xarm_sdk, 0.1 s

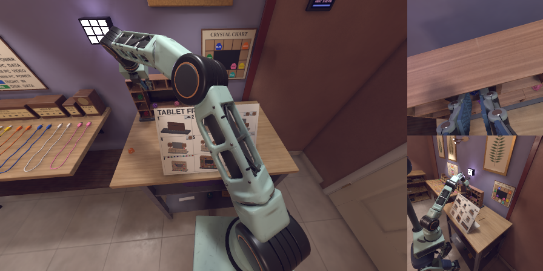R 650 449 232, 57 9 -82, 15 -99 0, 14. Base. Camera -2 137 587, 67 2 -74, 3 -100 0
arm.set_servo_cartesian([650.5, 448.9, 232.2, -179.9, -34.9, 8.8])
arm.set_gripper_position(88)
base.move(0.0, 0.0, 0.0)

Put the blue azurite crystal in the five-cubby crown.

arm.set_servo_cartesian([645.8, 448.2, 233.7, -179.9, -34.9, 8.8])
arm.set_gripper_position(87)
